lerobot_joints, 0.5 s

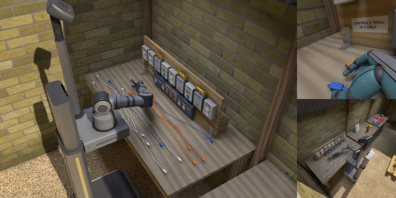R joints 17 99 66 88 22 -7 -51, 462 408 26, -29 77 -57, 94 35 0, 21, tips 13 16 105, 13 63 105, 5 37 62. Torso joints 584. Base. Camera -296 -1196 1318, 37 68 -63, 87 -49 -1
{"j1.pos": 17.0, "j2.pos": 98.7, "j3.pos": 66.2, "j4.pos": 88.0, "j5.pos": 22.1, "j6.pos": -6.8, "j7.pos": -50.6, "grip.pos": 27, "thumb_x.pos": 13.0, "thumb_y.pos": 15.6, "thumb_z.pos": 104.6, "index_x.pos": 13.1, "index_y.pos": 62.8, "index_z.pos": 105.4, "middle_x.pos": 5.2, "middle_y.pos": 36.6, "middle_z.pos": 62.4, "t1.pos": 584.1, "forward.pos": 0.0, "left.pos": 0.0, "turn_left.pos": 0.0}

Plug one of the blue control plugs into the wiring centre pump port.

{"j1.pos": 15.4, "j2.pos": 102.2, "j3.pos": 66.9, "j4.pos": 85.4, "j5.pos": 20.1, "j6.pos": -7.1, "j7.pos": -51.2, "grip.pos": 13, "thumb_x.pos": 13.1, "thumb_y.pos": 22.8, "thumb_z.pos": 104.6, "index_x.pos": 13.2, "index_y.pos": 53.6, "index_z.pos": 105.5, "middle_x.pos": 5.2, "middle_y.pos": 35.8, "middle_z.pos": 62.2, "t1.pos": 584.1, "forward.pos": 0.0, "left.pos": 0.0, "turn_left.pos": 0.0}
